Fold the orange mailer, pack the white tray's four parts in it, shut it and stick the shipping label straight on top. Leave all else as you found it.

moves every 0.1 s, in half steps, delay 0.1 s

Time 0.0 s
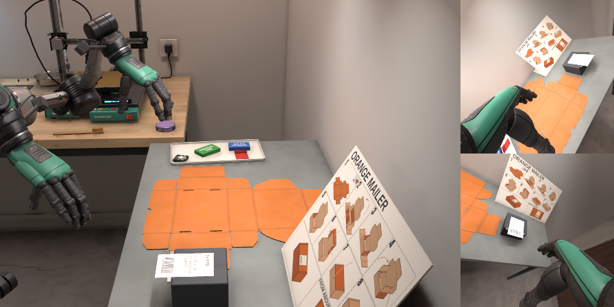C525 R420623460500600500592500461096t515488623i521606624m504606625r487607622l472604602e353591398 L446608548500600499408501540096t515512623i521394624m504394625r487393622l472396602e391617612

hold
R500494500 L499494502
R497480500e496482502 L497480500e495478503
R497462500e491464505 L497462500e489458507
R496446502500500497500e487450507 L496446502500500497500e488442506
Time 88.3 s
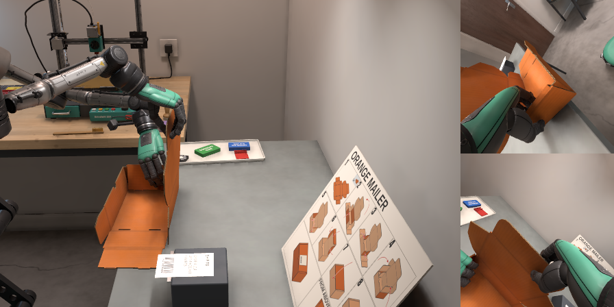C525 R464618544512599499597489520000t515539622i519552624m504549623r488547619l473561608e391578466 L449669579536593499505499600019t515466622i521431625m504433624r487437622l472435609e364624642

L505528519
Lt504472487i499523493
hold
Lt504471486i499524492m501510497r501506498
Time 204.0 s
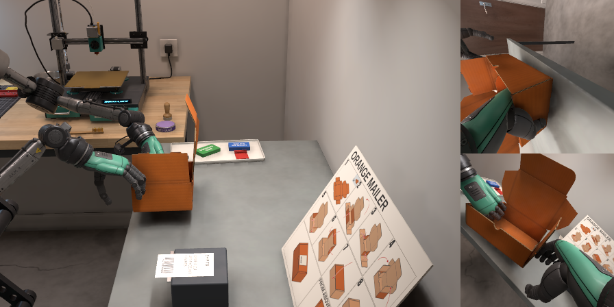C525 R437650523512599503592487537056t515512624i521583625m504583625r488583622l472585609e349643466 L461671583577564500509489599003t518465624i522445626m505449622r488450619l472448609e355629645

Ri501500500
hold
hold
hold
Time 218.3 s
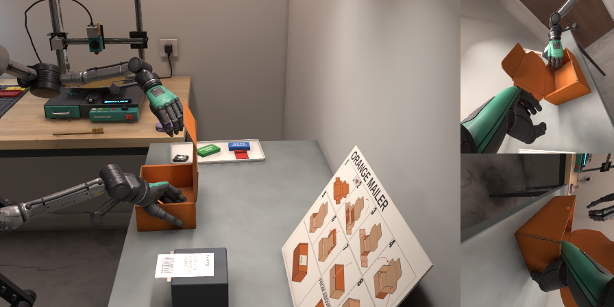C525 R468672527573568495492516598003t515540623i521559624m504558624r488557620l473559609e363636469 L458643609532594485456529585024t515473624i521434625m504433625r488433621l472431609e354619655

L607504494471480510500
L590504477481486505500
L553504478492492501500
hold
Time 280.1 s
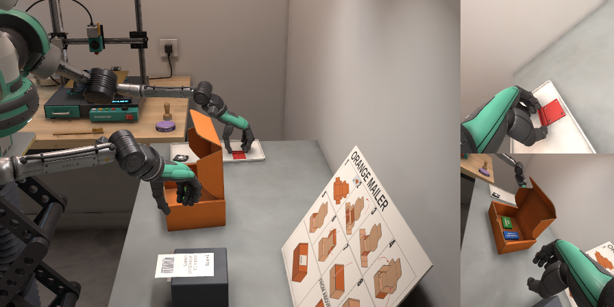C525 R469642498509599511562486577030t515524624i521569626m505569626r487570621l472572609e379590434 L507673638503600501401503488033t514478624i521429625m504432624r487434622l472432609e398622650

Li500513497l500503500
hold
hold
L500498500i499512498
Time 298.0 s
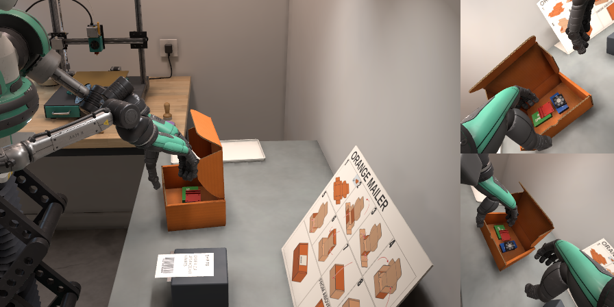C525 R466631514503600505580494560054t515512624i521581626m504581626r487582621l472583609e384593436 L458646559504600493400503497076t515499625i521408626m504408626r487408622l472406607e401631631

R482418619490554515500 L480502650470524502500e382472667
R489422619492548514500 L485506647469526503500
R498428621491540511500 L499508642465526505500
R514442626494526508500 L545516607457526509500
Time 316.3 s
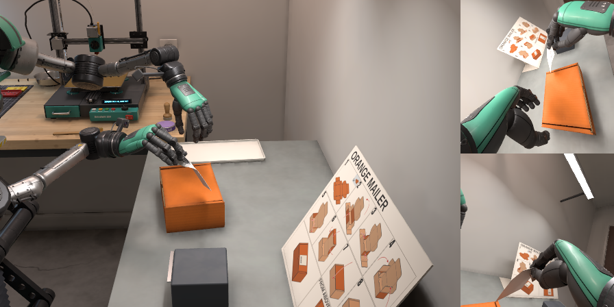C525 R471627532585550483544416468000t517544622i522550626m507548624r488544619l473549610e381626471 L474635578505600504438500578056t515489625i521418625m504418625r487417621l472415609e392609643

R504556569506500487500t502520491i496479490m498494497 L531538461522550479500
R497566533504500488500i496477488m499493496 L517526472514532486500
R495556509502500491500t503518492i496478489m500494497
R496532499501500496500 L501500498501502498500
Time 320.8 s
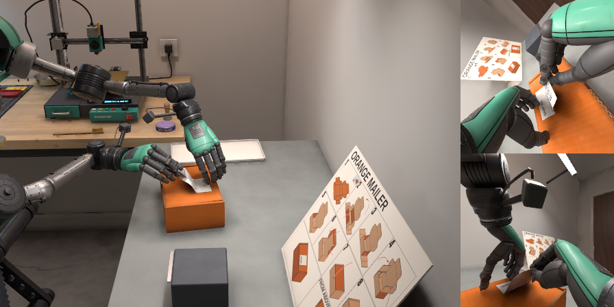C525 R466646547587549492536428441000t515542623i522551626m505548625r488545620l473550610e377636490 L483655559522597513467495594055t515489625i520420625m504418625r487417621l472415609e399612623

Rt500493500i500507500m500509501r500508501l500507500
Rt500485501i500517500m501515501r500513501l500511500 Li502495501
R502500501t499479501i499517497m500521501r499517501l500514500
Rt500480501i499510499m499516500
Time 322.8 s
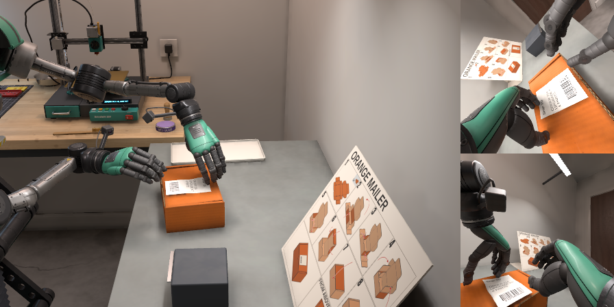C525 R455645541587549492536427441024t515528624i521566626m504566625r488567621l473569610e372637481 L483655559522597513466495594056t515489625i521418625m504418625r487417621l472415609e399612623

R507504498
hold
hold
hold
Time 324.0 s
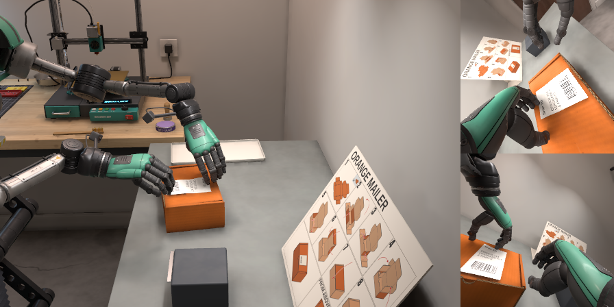C525 R462647523552584511585448497024t515528624i521566626m504566625r488567621l473569610e369614446 L483655559522597513466495594056t515489625i521418625m504418625r487417621l472415609e399612623

R569530535475452541500
R570534543476454540500e582446548
R551534533484468526500
R527534514493486512500
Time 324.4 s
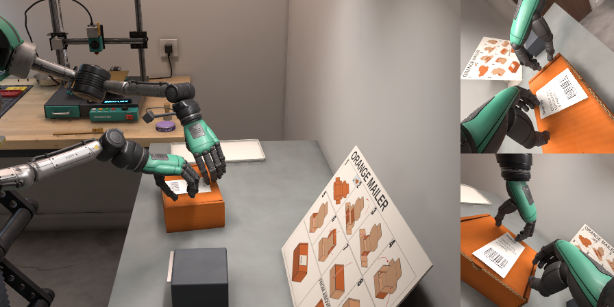C525 R473653530527596509591472531024t515528624i521566626m504566625r488567621l473569610e383605453 L483655559522597513466495594056t515489625i521418625m504418625r487417621l472415609e399612623

R507526503 Li501492501
R503512500
hold
Rt500498501
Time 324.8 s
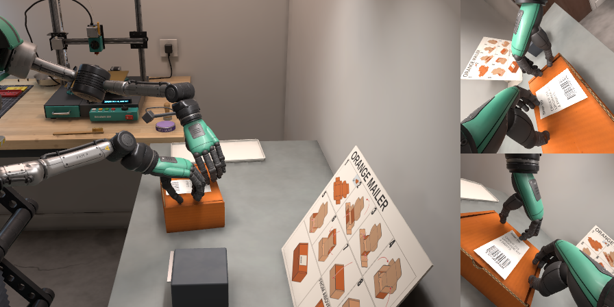C525 R473655530525596509591473532022t515529624i521566626m504566625r487567621l473569610e384605454 L483655559522597513466495594056t515489625i520418626m504418625r487417621l472415609e399612623

L498518499i502492500
L487508497
Rt501498500 L474500494
Rt501498500 L467502494i503495499
Rt501498500 L467506494i502500499
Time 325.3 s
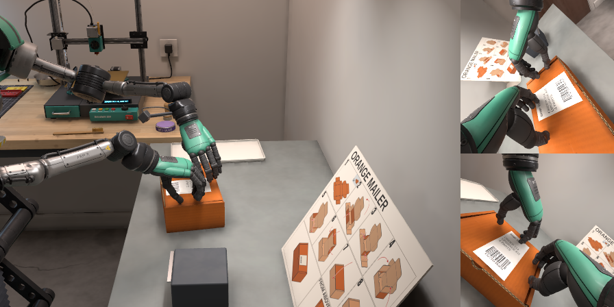C525 R474655530525596509591474532023t515528624i521566626m504566625r488567621l473569610e384605454 L479654559521597514466494594059t515489625i522411626m504418625r487417621l472415609e398613625

L467508497i500504500
Rt500498501 L467508497i499506500
L467508497i499506500
L467510494i500506500
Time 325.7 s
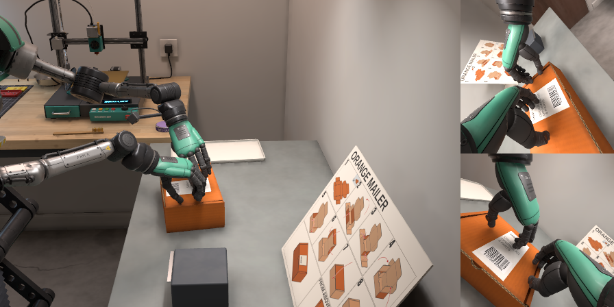C525 R474655530525596509591474532023t515528624i521566626m504566625r488567621l473569610e384605454 L472655557521597514466494594057t515489625i521415625m504418625r487417621l472415609e395616630

Rt500497501 L468508495i500504500
L467508494i501503500
L465510495
L465510495
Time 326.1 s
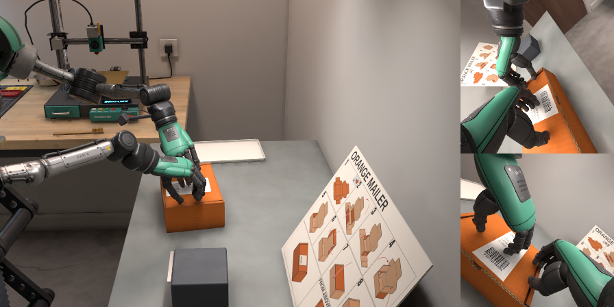C525 R474655530525596509591474532023t515528625i521566626m504566625r488567621l473569610e384605454 L465655556521597514466494594055t515489625i521419625m504418625r487417621l472415609e392618633

Rt500497500 L467510497
L468510495i501500501
L478510498i501499501
hold
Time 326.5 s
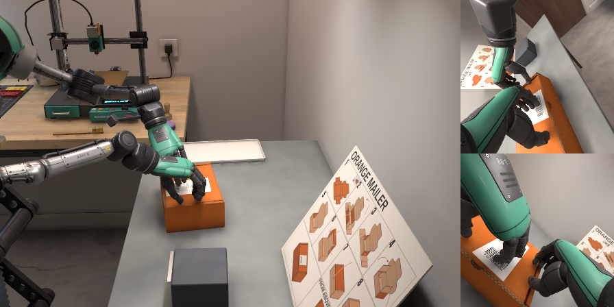C525 R474655530525596509591474532024t515527624i521566626m504566625r488567621l473569610e384605454 L459655555522597514466494594055t515489625i520420625m504418625r487417621l472415609e390619636

Li502498500
hold
R500504500499500502500t500493501i500503500m500504500r500503500l500503500 L500502503t500502500i502496500m500498500r500498500l500498500
R501468496499496502500t500486501i500509500m500509501r500509500l500509500 L500462510500496503500i502495500
R501426486499490502500t500479500i500514500m500514500r500512500l500514500 L499418520496490502500
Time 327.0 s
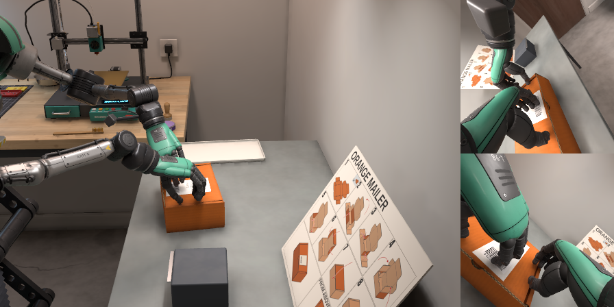C525 R474653530524597509591475533033t515522625i521570626m504570625r487571621l473573610e384604454 L459654556520597514466494594059t515490625i522416625m504416625r487415621l472414609e390618636

R498412460498474503500t500484499i500514500m500514500r500513500l500513500 L497406552486474502500i500499500
R493428435496458505500t500494500r500510500l500508499 L489430584476458504500i499501500
R494446418495448506500 L488450605471448505500
R498452416497446507500t500502500 L491456608469448503500i499501500
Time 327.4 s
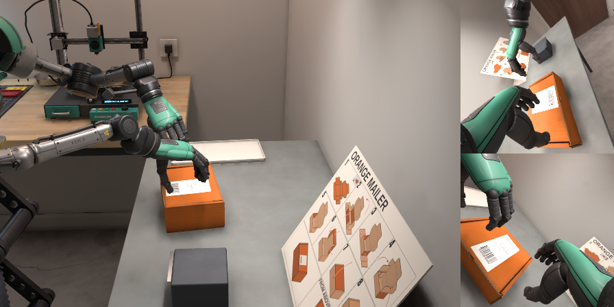C525 R473638519519598511580478556061t515508625i521583626m504584625r487584621l473586609e380593445 L457638570516599504443506582060t515490625i522415625m504416625r487415621l472413609e384616649

R498456416497446507500l500501500 L492460606471448505500
R497458423498448506500 L493464599472450506500
R496472451499464504500 L493476563482468503500
R498490480
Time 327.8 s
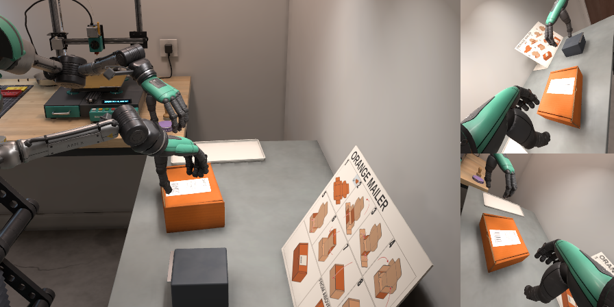C525 R472630504511598514558482579059t515509624i521584626m504584625r487585621l473587609e378591443 L455631588514598490420518558060t515490625i521416625m504416625r487415621l472413609e371613663

L499500502
hold
hold
hold
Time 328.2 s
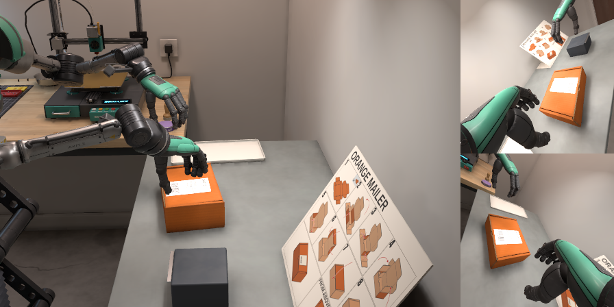C525 R472630504510598514557482580059t515509624i521584626m504584625r487585621l473587609e379591444 L455631589514598490420517557060t515490625i521416625m504416625r487415621l472413609e370613663

R496498502 L500500500
R496498502
hold
hold
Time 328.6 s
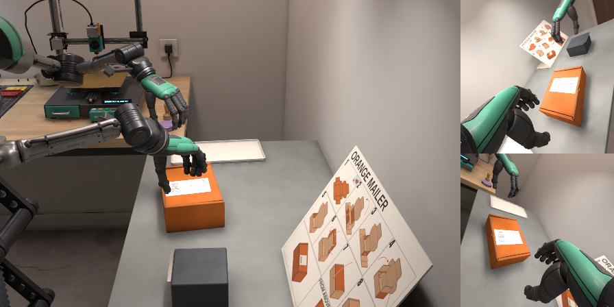C525 R472630504510598514557483580059t515509624i521584626m504584625r487585621l473587609e378591443 L455631589514598490420517558060t515490625i521416625m504416625r487415621l472413609e370613663

hold
hold
hold
hold
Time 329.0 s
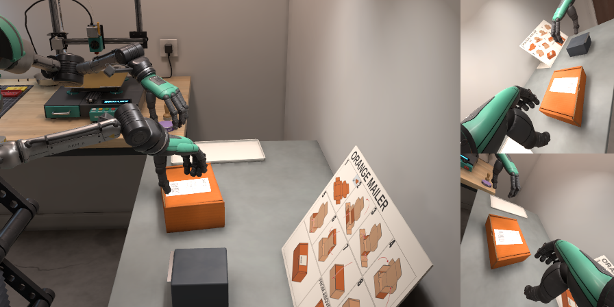C525 R472630504510598514557483580059t515509624i521584626m504584625r487585621l473587609e378591443 L455631589514598490420517558060t515490625i521416625m504416625r487415621l472413609e370613663

hold
hold
hold
hold
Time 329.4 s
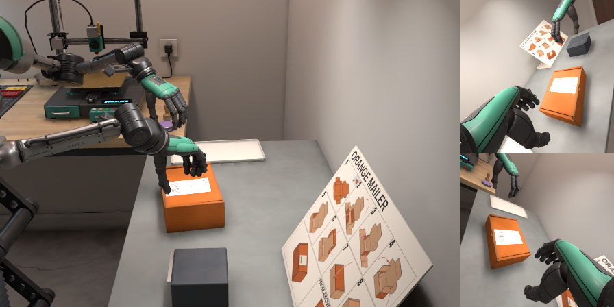C525 R472630504510598514557483580059t515509624i521584626m504584625r487585621l473587609e378591443 L455631589514598490420517558060t515490625i521416625m504416625r487415621l472413609e370613663

done
